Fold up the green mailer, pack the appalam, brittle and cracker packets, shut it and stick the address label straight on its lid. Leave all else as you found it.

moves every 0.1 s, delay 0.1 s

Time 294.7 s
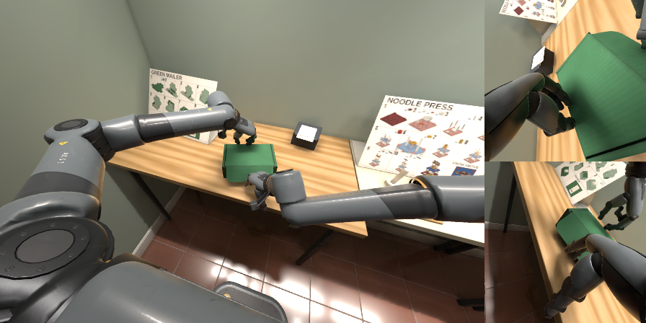C546 R516630329500600501458499591096t517486622i529606624m506603625r487540567e606549277 L505614386487595529401490486023t516474624i525435624m506433624r487460567e415558318 E518547

R501503502499500500500m500505500
hold
R500502503m500504499 Li500495501
R500501504
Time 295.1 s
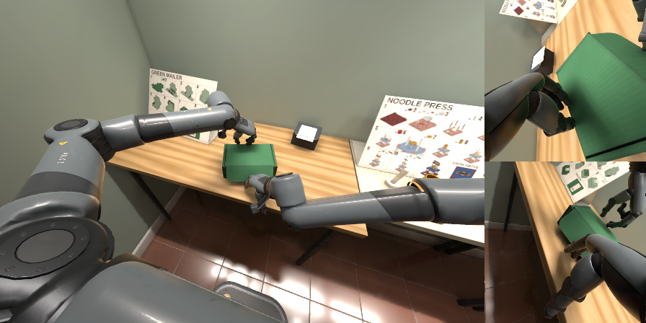C546 R516632329500600502458498591096t517486622i529606624m506606625r487540567e606550277 L504614386487595529401490486024t516474624i525434624m506433624r487460567e415558318 E518547

R500496505m500504499 L499504501i501494501
R501491506 L499503501
R501485508m500505499 L499502502
R500482508 L499501501
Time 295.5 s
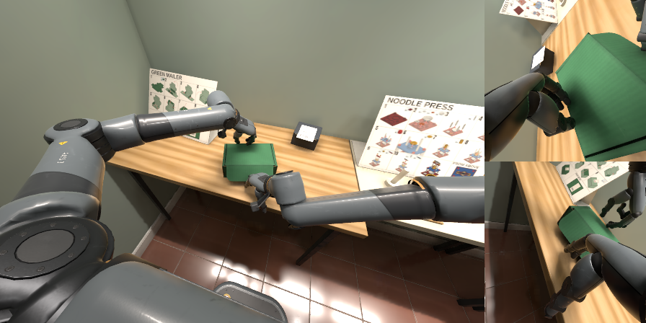C546 R516630329500600501458499591096t517486622i529606624m506605625r487540567e606548277 L504614386486595528401490486024t516474624i525433625m506433624r487460567e416558318 E518547

R500480510m500506498 L499501501
R501479512 L500501502
R501479514m500507498 L500501502i500498500
R500479515m500509498e494481502 L500501501i500499500
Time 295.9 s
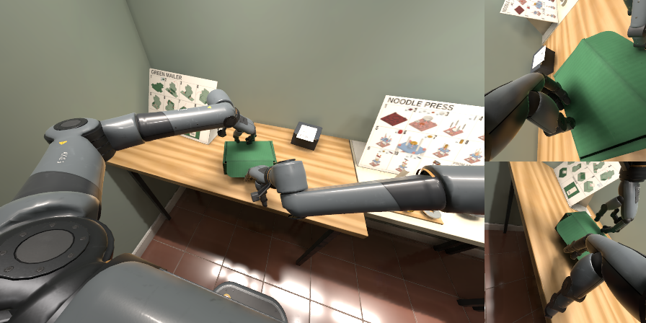C546 R516622333500600500458500591096t517486622i529606624m506603625r487540567e605541277 L504613387486595529401490486025t516474624i526431625m506433624r487460567e416557318 E518547

R500480517m500511498 L499502501
R500482519 L499503501i500499501
R500487521m500514497 L499505500
R501492522m500516496 L500506499
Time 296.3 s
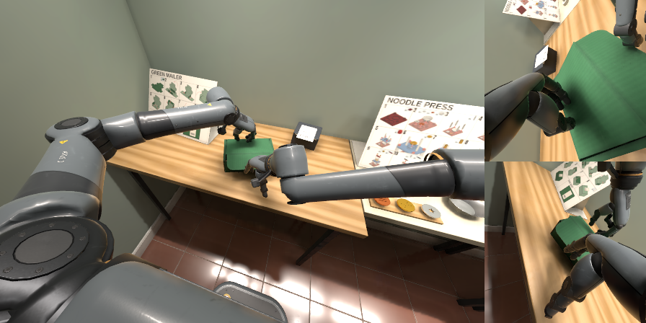C546 R516616337500600499458501591096t517486622i529606624m506601626r487540567e603536278 L504611389487595529401490486025t516474624i525432624m506433624r487460567e416557319 E518547

R501496523m500519496
R501497523m500520495
R500497522m500522495
R500495519m500522494 L498512496
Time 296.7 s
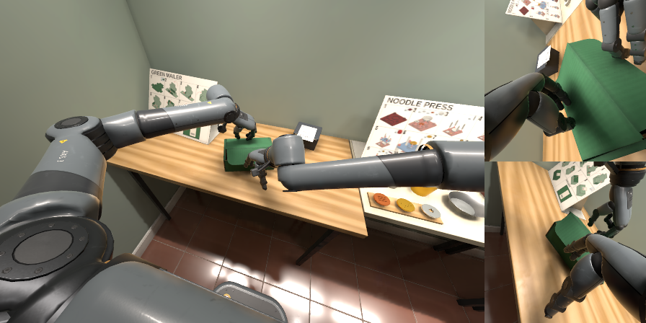C546 R516616344500600498457501590096t517487622i529606624m506601626r487540567e600536280 L505609389487595530401491486023t516474624i525435624m506433624r487460567e417557319 E518547

R500494513m500520494 Li500494501
R499493504
R499491489m500515494 L497514495i501493502
R499488477e511494490 L497513495i501492502
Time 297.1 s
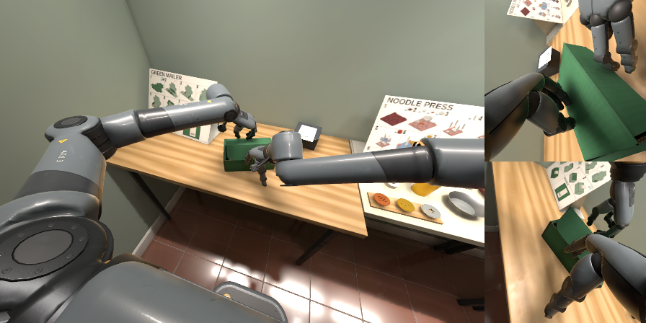C546 R516616347500600498458502591096t517487622i529606624m506610624r487540567e599536281 L505609389488595530401492486023t516474624i525436623m506433624r487460567e416556319 E518547

R499487474m500511495e511491489
R499486476m500509497 Li501491502
R499480479m500507498
R499477483m500505499 Li501492502
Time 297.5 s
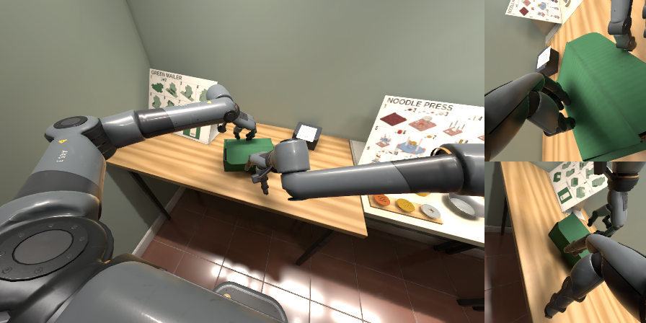C546 R516611334500600500458500591096t517487622i529606624m506615622r487540567e605532276 L505610389487595529401491486024t516474624i525434624m506433624r487460567e416557319 E518547

R500485491m500499500 Li501493502
R500495497m500490503
Rm500489503
Li500496501
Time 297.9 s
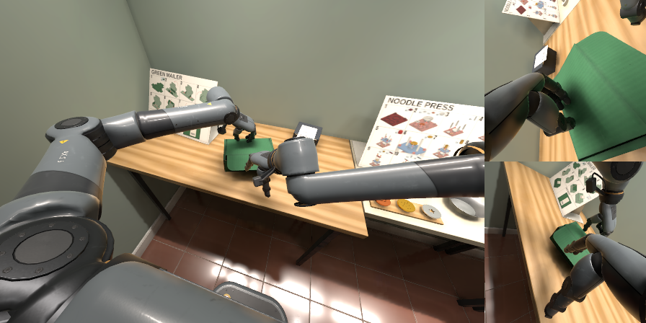C546 R516606331500600501458499591096t517487622i529606624m506615622r487540567e606530273 L504611388486595528401490486026t516474624i526430625m506433624r487460567e417557319 E518547

Li500497501
hold
R502506510500499500500 Li500498500
R504514523500497500500 L500502501
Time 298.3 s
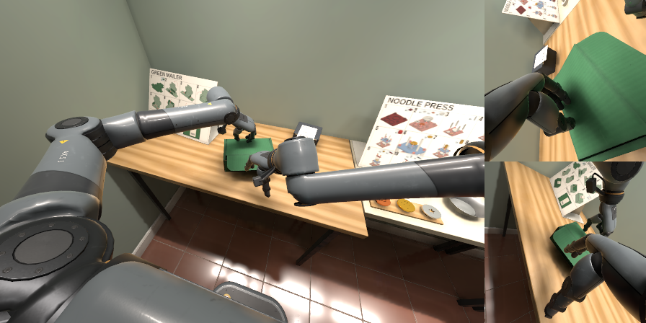C546 R516606331500600501458499591096t517487622i529606624m506607624r487540567e606530273 L504611388486595528401490486025t516474624i526431626m506433624r487460567e416557318 E518547

R504520525500497500500 L501497506499498500500i500499500
R502520519500498500500 L502490513499497500500i500499500
R501514510 L502491523500497500500i500502499
R500505503 L501499530i500503499
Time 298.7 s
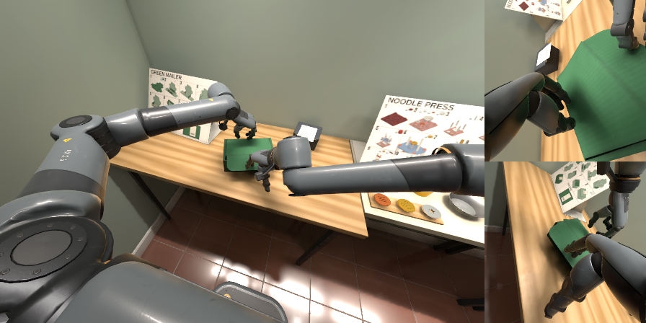C547 R517614340500600500454500589096t517487622i529606624m506607624r487540567e604536277 L505609393485595527402490483026t516474624i526431625m506433624r487460567e420557320 E518547

L500507529
L499510524
L499515514
R500500500 L499521505
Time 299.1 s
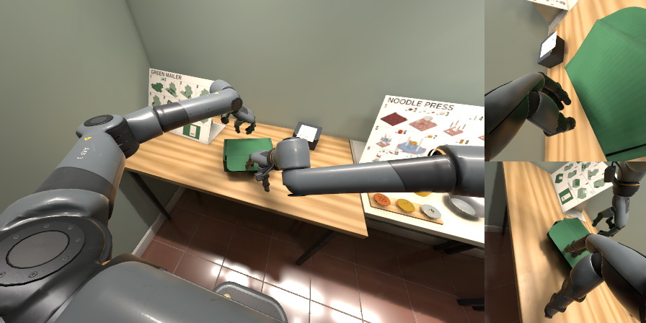C547 R517615340500600500454500589096t517487622i529606624m506607624r487540567e604536277 L505612403485595526402490483025t516474624i525432625m506433624r487460567e427559323 E518547

L499520497
L500513493
R500507500 L500507494
R500517501e497509504
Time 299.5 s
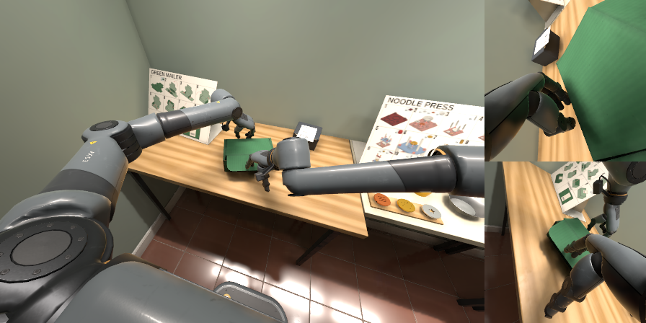C547 R517615341500600501455499589096t517487622i529606624m506607624r487540567e604536277 L505620402485595527402490483025t516474624i525432625m506433624r487460567e427562323 E518547

R500523501 Le500496501
R500523502
R500521499
R500520495
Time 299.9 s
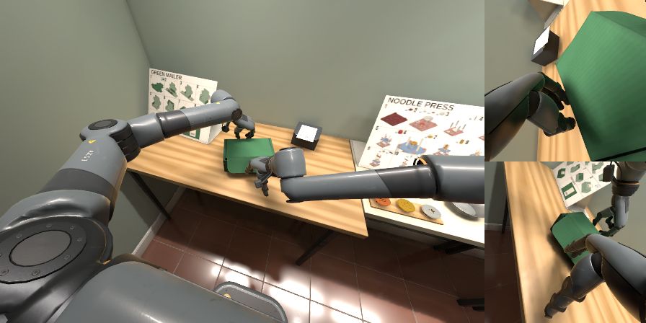C547 R517624341500600500454500589096t517487622i529606624m506607624r487540567e603541279 L505620402485595527402490483025t516474624i525433625m506433624r487460567e427561323 E518547

R500518495
R500517497
R500512499
hold
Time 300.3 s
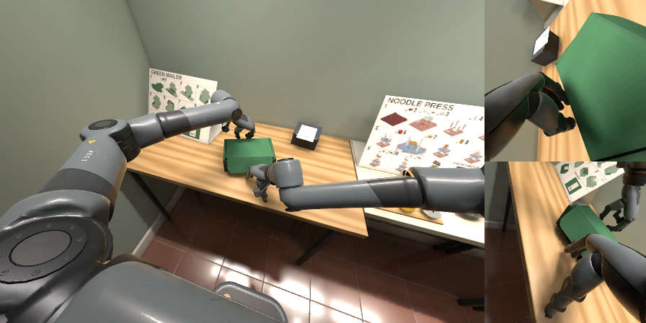C547 R517632339500600500454500589096t517487622i529606624m506607624r487540567e603548279 L505620402485595527402490483025t516474624i525433625m506433624r487460567e427561323 E518547

hold
hold
R500496501m500501501
R500491502
R500487504m500501500
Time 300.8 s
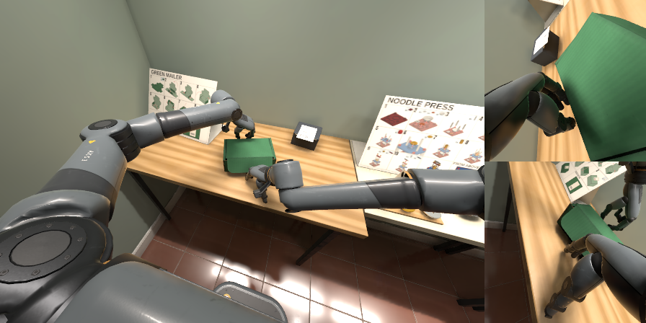C547 R517631339500600500454500589096t517487622i529606624m506607625r487540567e603548279 L505620402485595527402490483025t516474624i525433625m506433624r487460567e427561323 E518547

R500486505
R499483507e496484502
R499482509
R500481511m500503499
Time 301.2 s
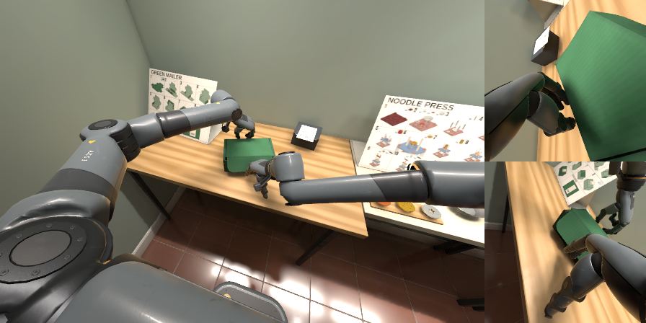C547 R517625342500600500454500589096t517487622i529606624m506605625r487540567e602542279 L505620402485595527402490483025t516474624i525433625m506433624r487460567e427561323 E518547

R500481512m500504499
R500483514m500505499
R500486515 Li500501500
R500490516m500506498
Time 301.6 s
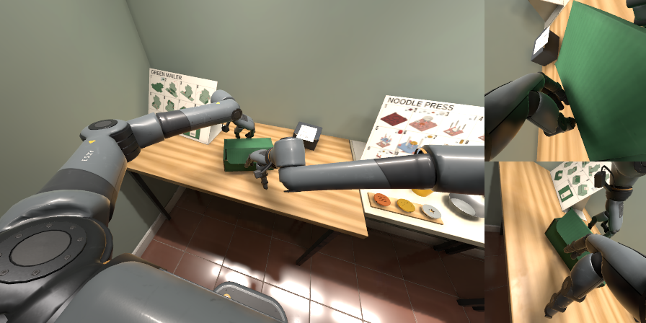C547 R517617347500600500454500589096t517487622i529606624m506605625r487540567e600537280 L505620402485595527402490483025t516474624i525433625m506433624r487460567e427561323 E518547

R500494517
R499497517m500506498
R499499517e490497506
R499501517
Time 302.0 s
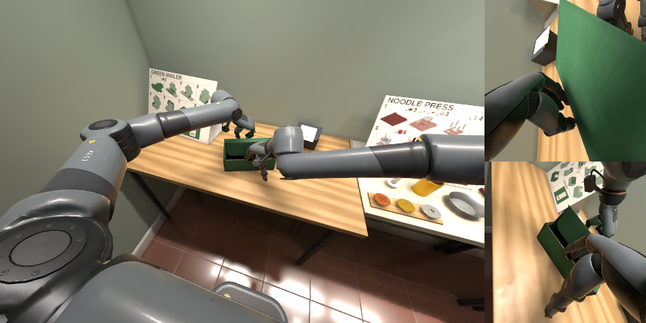C547 R517615353500600500454500589096t517487622i529606624m506607625r487540567e598536282 L505620402485595527402490482024t516474624i525433625m506433624r487460567e427561323 E518547

R500502516
R500501510
R500500501m500502500
R501497487m500501500
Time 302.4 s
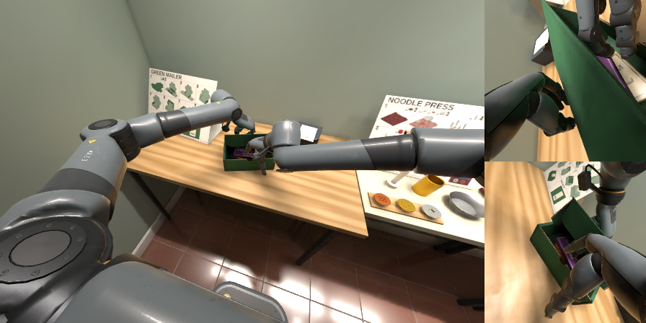C547 R517615358500600501454499589096t517487622i529606624m506610624r487540567e595535283 L505620402485595527402490482024t516474624i525433625m506433624r487460567e427561323 E518547

R502495474
R502492468m500499500
R502490469e513490488
R501484472
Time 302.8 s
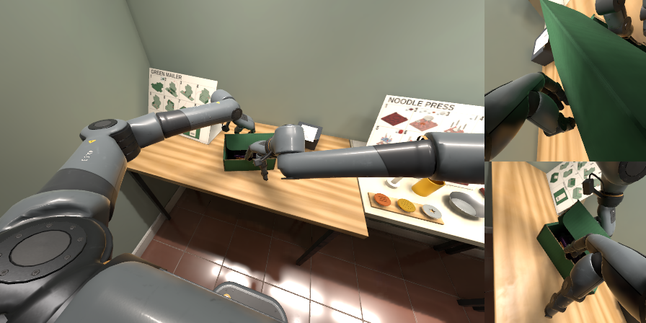C547 R517612348500600501455499589096t517487622i529606624m506609624r487540567e601533279 L505620402485595527402490483024t516474624i525433625m506433624r487460567e427561323 E518547

R500480477m500499500
R500486486
Rm500499501
hold
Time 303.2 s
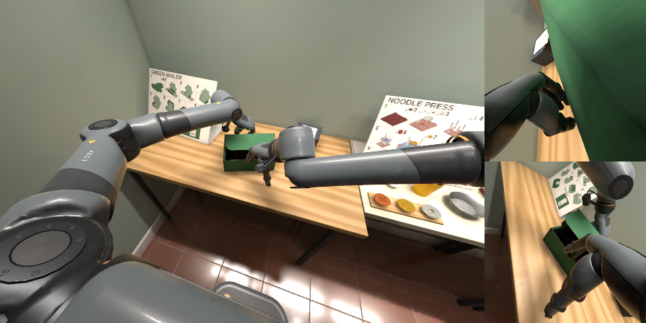C547 R517606340500600501455499589096t517487622i529606624m506608624r487540567e604529275 L505620402485595527402490483024t516474624i525433625m506433624r487460567e427561323 E518547

R500500500m500499500
R500497500t500503501i500497501m500496500
R500484502t500508502i499492501m500491500 L498499500i500500499
R499471505500501500500t500512502i499488501m500488500 L496500501500501500500
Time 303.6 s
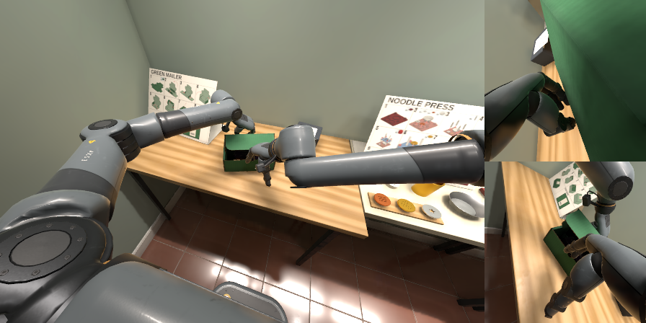C547 R517606340500600501455500589096t517487622i529604624m506606625r487540567e604528275 L505620402485595527402490483024t516474624i525433625m506433624r487460567e427561322 E518547

R498468508t500508501m500490500 L496500501i500499500
R498473511499501500500t500504500m500495500
R498479521499502500500t500503500m500497500e488486504
R498483530500503500500i500501500m500498500r500500499
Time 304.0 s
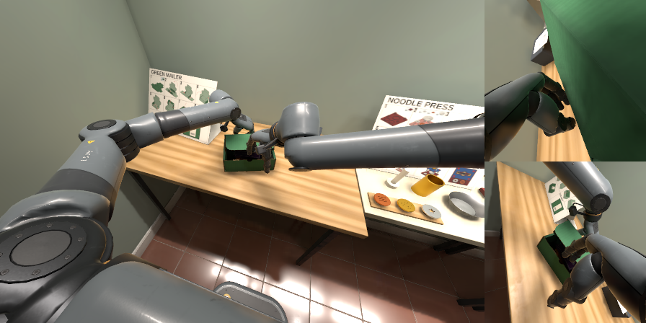C547 R517592345500600500456500590078t517499624i528592625m506594625r487540567e600520275 L503620402486595527402490484025t516474624i525432624m506433624r487460567e426561323 E518547

R497485534501503500500t500510501i500497500m500494500r500500497 L500500501
R496489535501503500500t499501500i500501500m500499500r500500499
R493497535502503500500t500505500i500497500m500498500r500500499
R490505534504503500500t500496499i500501500m500503500r500500502
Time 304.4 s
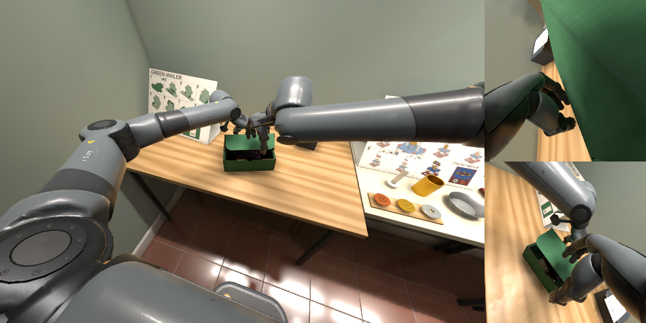C547 R516587357500600500460500592069t517505624i528591625m506590625r487540565e595520278 L503620402485595527402490484025t516474624i525432624m506433624r487460567e426561322 E518547

R489509532505503500500e478510516
R490510529504502500500r500500501e479510514
R493506518503501500500
R498503506
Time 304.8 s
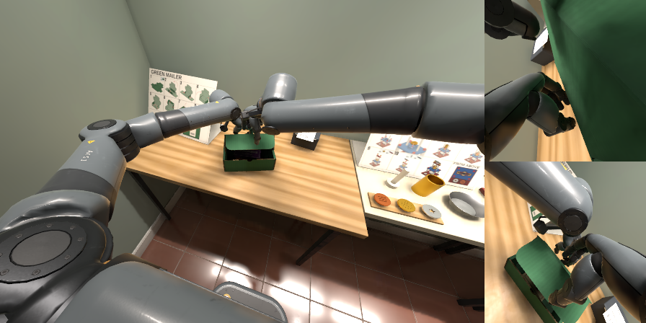C547 R511590372500600505463495593074t517501624i528592625m506592625r487540567e585524285 L503620402485595527402490484025t516474624i525432624m506433624r487460567e426561322 E518547

hold
hold
hold
hold
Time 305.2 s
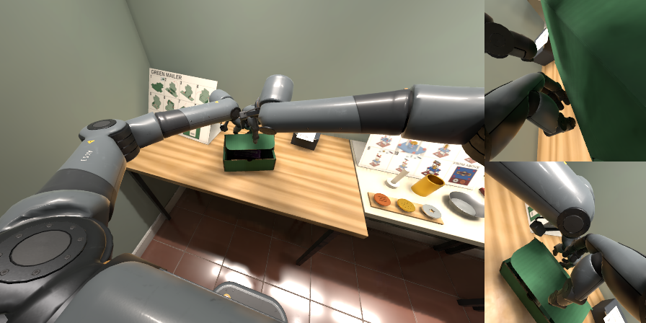C547 R511590373500600506463494593075t517501624i528592625m506592625r487540567e584525286 L503620402485595527402490484025t516474624i525432624m506433624r487460567e426561323 E518547

R500511499496499500500
R500522498493499500500
R500523497499499500500
R500519495506500500500
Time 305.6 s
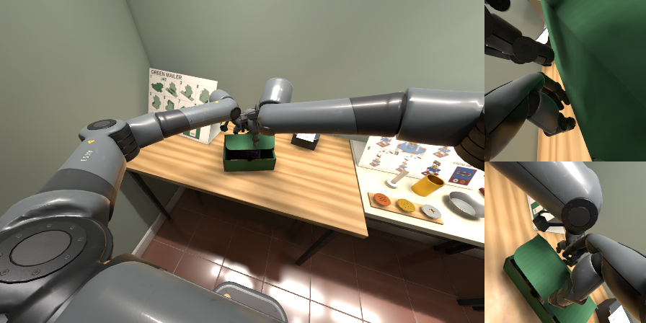C547 R511595373500600501463499593075t517501624i528592625m506592625r487540567e583527288 L503620402485595527402490484025t516474624i525432624m506433624r487460567e426561323 E518547

R500514495510500500500
R500511496511500501500e511511498
R500511498511500501500t499501500i500500499
R500511500511500501500t499502500
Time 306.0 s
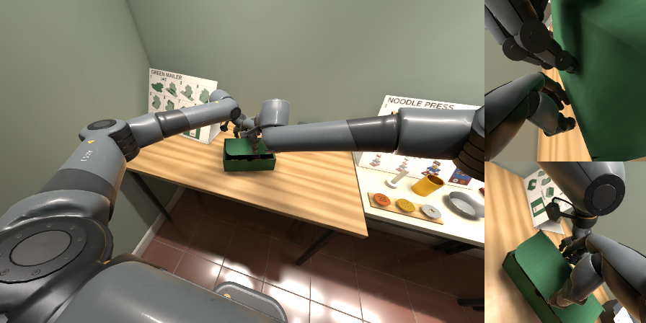C546 R511602372500599515463486592076t517500623i528592625m506592625r487540567e588533287 L503620402486595527402490484025t516474624i525432624m506433624r487460567e426561323 E518547

R500512504509500501500
R500512509505500500500
R499512514498500500500
R499511517493500500500
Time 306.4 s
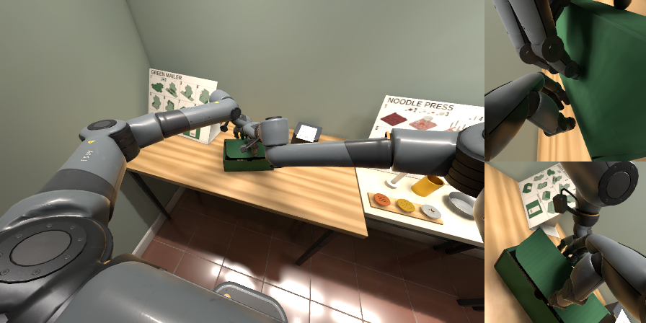C547 R511606374499597525462476590075t517501623i528592624m506592625r487540567e589540287 L503620402485595527402490484025t516474624i525432624m506433624r487460567e426561323 E518547

R499507512494500500500t500502501i500500501
R500504504 Li500501500
R501505499
R501507496t500504501i500499500e501503500
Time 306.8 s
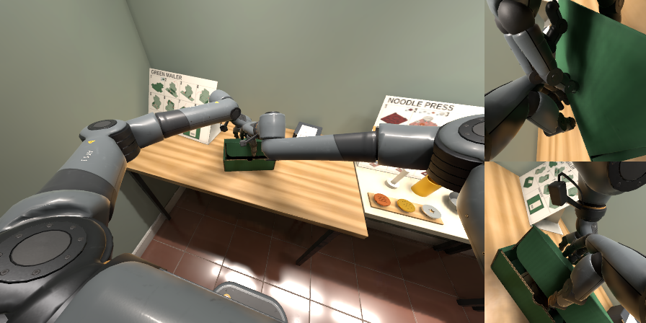C547 R510609378499598518462483591077t516499624i528593625m506592625r487540567e585539289 L503620402485595527402490483025t516474624i525432624m506433624r487460567e427561322 E518547

R501509495i500498500m500498500e501503500
R500510495t500506501i500495501m500496500r500500498e501504500
R500510495t500506500m500497500r500500497e501504500
R501508495m500497500r500500497
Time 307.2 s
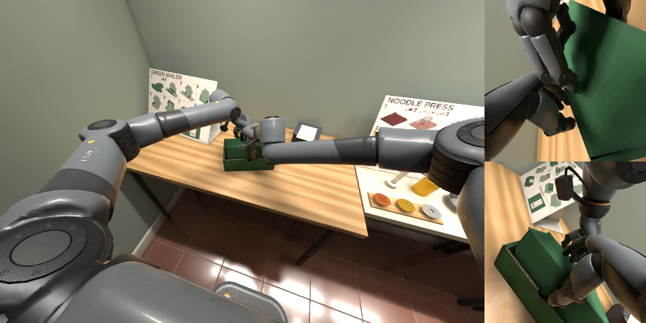C547 R510612376499598519463482591076t517500624i528594625m506591625r487540566e586540289 L503620402485595527402490484024t516474624i525433624m506433624r487460567e426561323 E518547

R501506497t500506500r500500497
Rt500506500i500495500
Rt500508501m500495500r500500497
Rt500509501i500494501m500494500
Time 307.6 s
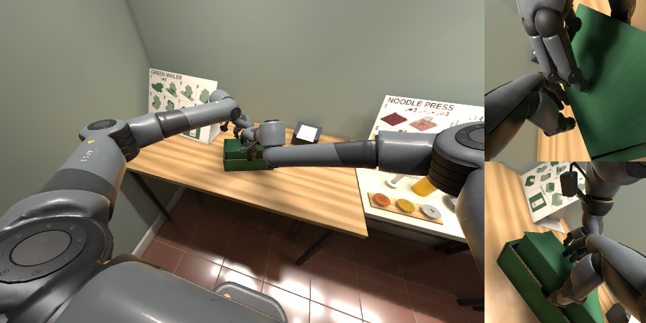C546 R511613376499598519463482591074t517502624i528594625m506592625r487540562e586541289 L503620402486595527402490484024t516474624i525433624m506433624r487460567e426561323 E518547

Rt500506501i500495501m500495500r500500497
Rt500504500m500496500r500501498 Li500499501
Rt500505500m500495500
R500501497t500506500i500494500r500501499
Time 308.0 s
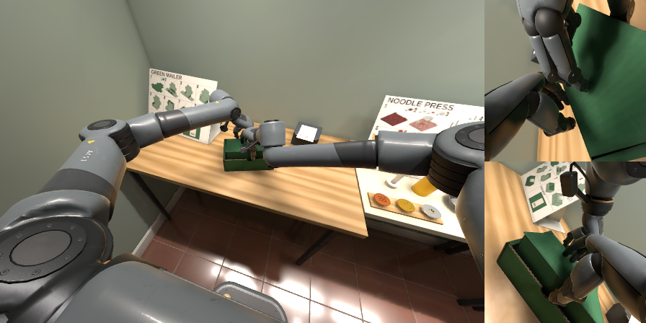C547 R511613376499598519463482591073t517503624i528594625m506592625r487541559e586541289 L503620402486595527402490484025t516474624i525432625m506433624r487460567e426561323 E518547

R500492487498500499500t500503500i500496500m500497500r500500501
R500483476497500499500t500497500i500500501m500502500r500499505 Li500501499
R500481471497499500500t500492499i500504500m500507500r500499506
R501487473497499500500t500492499r500500506
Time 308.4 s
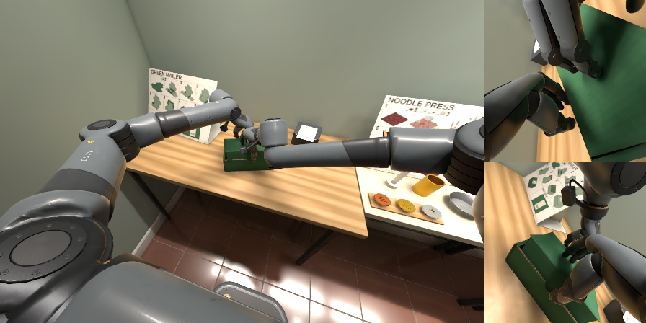C547 R511608367499599517462484591075t517502624i528594625m506593625r487540563e590536286 L503620402486595527402490484024t516474624i525433625m506433624r487460567e426561322 E518547

R501504482497500499500r500500504e504495497
R500521490i500501500e501508501
R500525495e501516502
R500522497e500515502
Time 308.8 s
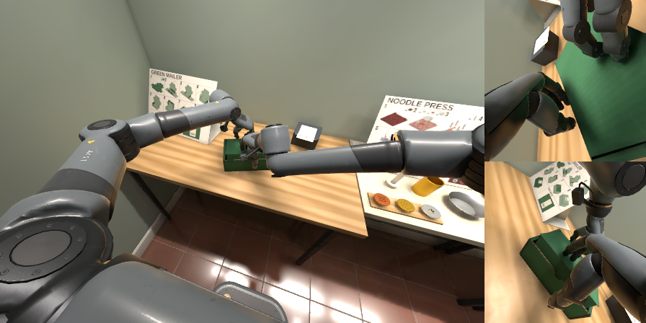C547 R511612362500599514462487592082t517497623i528596625m506596625r487540567e592537285 L503620402486595527402490484024t516474624i525433624m506433624r487460567e426561323 E518547

R500518498e499512502
R500515499e498510502
R500509500e499505501
R500504499
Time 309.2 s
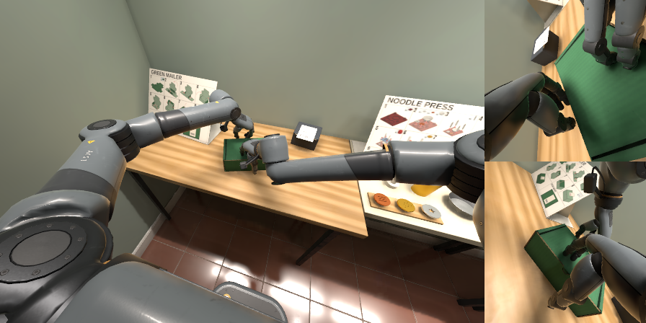C546 R511618362500599515462486592082t517497623i528596625m506597624r487540567e592542286 L503620402485595527402490484024t516474624i525433624m506433624r487460567e426561323 E518547

R500492498
R500479497 Li500499500
R500470497
R500472496e502478495
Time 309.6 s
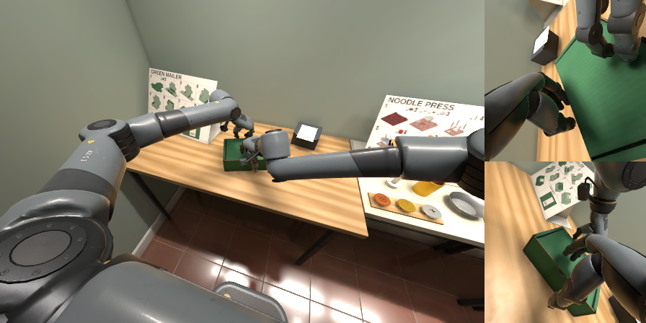C547 R511612360500599514462487592082t517497623i528596625m506597625r487540567e593539285 L503620402485595527402490484024t516474624i525433624m506433624r487460567e426561322 E518547

R500482498e500485497
R500494499e500494499
Re500499500 Li500501500
hold
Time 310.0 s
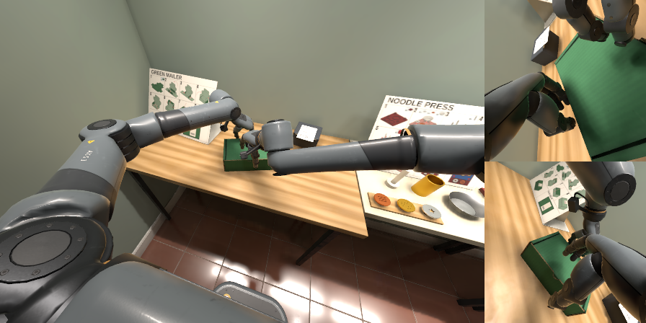C547 R511607359500599514462487592082t517497623i528596625m506597625r487540567e593533284 L503620402486595527402490484025t516474624i525432624m506433624r487460567e426561322 E518547

hold
Re504512500
Re508521499
R501500501e508527499
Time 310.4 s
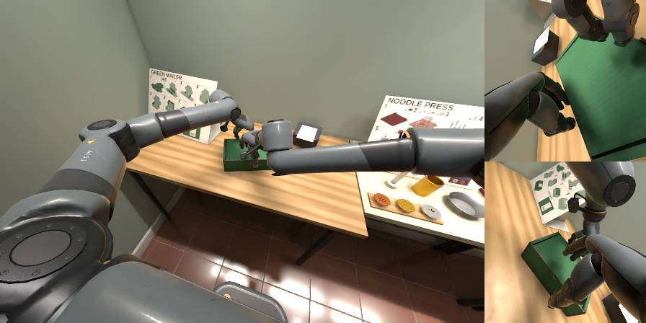C547 R511606359500599514462487592082t517497623i528596625m506597625r487540567e595538284 L503620402486595527402490484024t516474624i525433624m506433624r487460567e426561323 E518547

Re506528499
Re504521499
hold
hold
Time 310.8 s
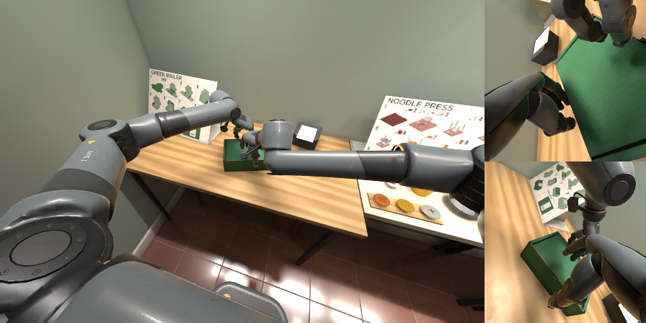C547 R511607360500599514462487592082t517497623i528596625m506597625r487540567e597547283 L503621402486595527402490484024t516474624i525433624m506433624r487460567e426561322 E518547

hold
hold
R506500503500495495500t500504500i500498500m500497500 L498485502t500503500i500496500m500497500
R512499506499490489500t500510500i499492500m500491500 L493472503t500509500i501491500m500491500
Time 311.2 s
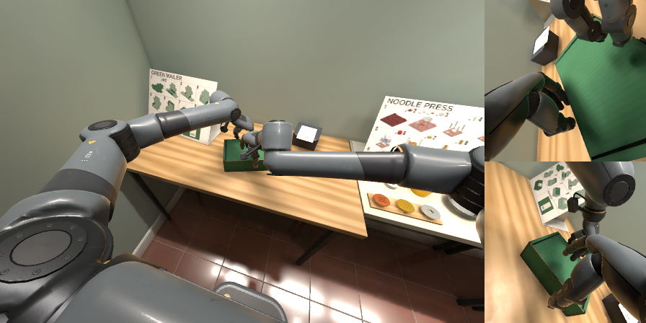C547 R511607360501599514461488591082t517497623i528596625m506597625r487540567e597547283 L503620402485595527402490484024t516474624i525433624m506433624r487460567e426561322 E518547

R514498507499487486500t500513500i499489500m500488500 L486472500498499499500t500514500i501486500m500486500
R513499506499487485500t500513500i499490500m500488500 L478480495494499498500t500516500i502484500m500484500
R513500507499488485500t500512500i499490500m500488500 L468482491491498497500t500517500i502483500m500483500
R513499507499488486500t500510500i499489500m500488500 L460482488490497496500t500518500i502483500m500483500
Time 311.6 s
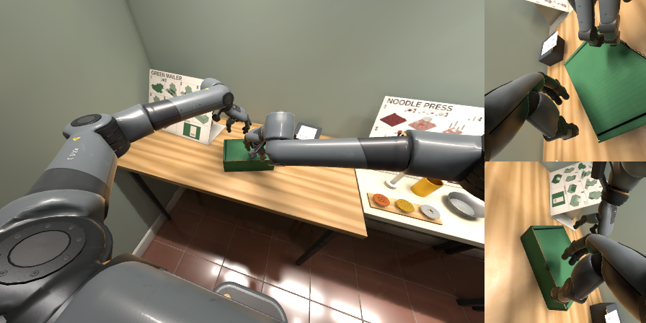C547 R518607363519597514444499583054t517512623i527584625m506583625r487540567e595540284 L496609402487597522402491483057t516490624i527416625m506416624r487460567e422557321 E518547

R513499507499487486500t500509500i499489500m500488500 L457482486489497496500t501517499i501484500m500483500
R514499507499487486500t500508500m500495500 L457482486489497496500t501514498i501488499m500486500
R514500506499488486500t500502500i499494500m500495500 L460484487489497496500i501493499m500491500
R514499506500488486500t500502500i500496500 L466486489490498497500
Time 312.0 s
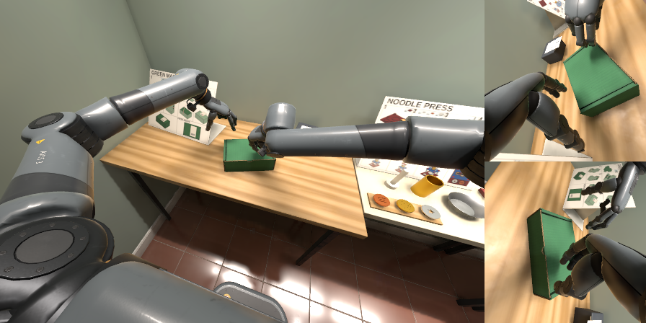C547 R525607366538591518429515569031t517523624i526571625m506570625r487540567e591533286 L476601395493600505402494479096t517511622i529395624m506394625r487460567e410552314 E518547

R514500507500488485500i500497499m500498499 L479492494494499498500
R514500507499488485500t501508499i500495499m500496499r500500498 L493497498
R515500506499488486500t500501500i500499500m500499500r500499500e491491501
R515500506499487486500t500504499i500498500m500498500r500500499e495493499 Le501498501
